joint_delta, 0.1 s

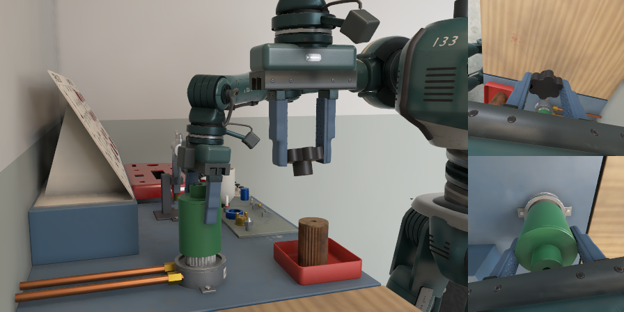R joints 85 -5 -91 43 -96 81 -145, 591 34 1005, 10 3 -99, -23 97 0, 75. L joints 121 45 -122 79 -67 86 119, 525 318 1144, -1 0 -100, 100 4 -1, 44. Torso joints 483. Base. Camera 733 782 1216, -26 -95 -15, -96 26 0

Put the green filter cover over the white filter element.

R488498495495495487498492 L501501500502500500501489
